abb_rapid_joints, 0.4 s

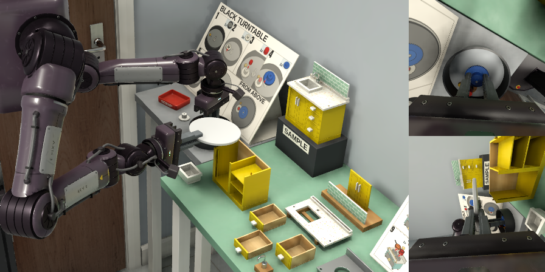R joints -26 36 -37 121 28 1 103, 427 -96 175, 93 34 -11, -10 -4 -99, 7. L joints 22 -4 -12 72 2 -94 -47, 554 122 42, 0 0 -100, -84 -54 0, 23. Torso joints 838. Base. Camera -81 -1435 1154, 30 77 -56, 94 -35 3
T_ROB_R: MoveAbsJ [-26.5,36.2,-37.3,120.6,27.8,0.6,103.5], vmax, fine, tool0;
T_ROB_R: g_MoveTo 7.0;
T_ROB_L: MoveAbsJ [21.6,-4.5,-11.7,71.9,2.2,-93.8,-47.1], vmax, fine, tool0;
T_ROB_L: g_MoveTo 22.6;
Set_torso [837.6];
Set_base [0.0,0.0,0.0];

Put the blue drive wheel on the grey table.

T_ROB_R: MoveAbsJ [-26.5,36.2,-37.3,120.6,27.9,0.7,103.5], vmax, fine, tool0;
T_ROB_R: g_MoveTo 0.1;
T_ROB_L: MoveAbsJ [21.9,-4.4,-11.7,74.6,2.0,-96.7,-47.0], vmax, fine, tool0;
T_ROB_L: g_MoveTo 0.2;
